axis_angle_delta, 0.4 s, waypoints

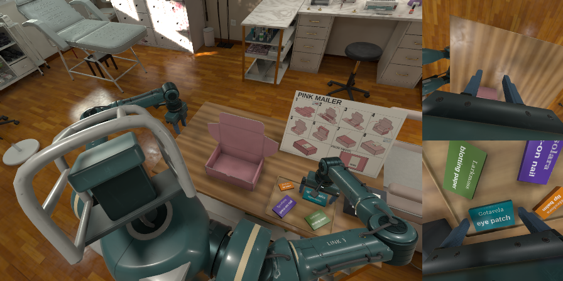R 480 -364 24, -1 0 -100, 4 100 0, 107. L 494 274 180, 1 1 -100, 100 0 1, 45. Base. Camera -62 -248 897, 56 37 -74, 45 -89 -10

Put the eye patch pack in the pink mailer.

right position: 0.0 0.0 -0.8; rotation: -0.04 -0.99 0.15 0.1
left position: 0.0 0.0 0.1
